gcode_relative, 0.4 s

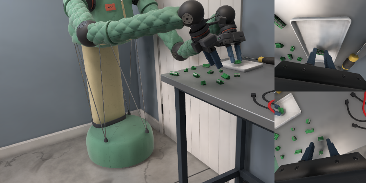R 1084 -179 931, 17 41 -90, 93 -38 0, 42. L 995 74 880, 41 -15 -90, 33 94 0, 25. Camera 1732 -983 1204, -78 53 -34, 59 80 -9

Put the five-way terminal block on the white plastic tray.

T1 G91 G1 X-0.9 Y-3.2 Z23.3
T2 G91 G1 X-0.1 Y0.1 Z-8.7 A0.0 B0.0 C0.0 S0.0
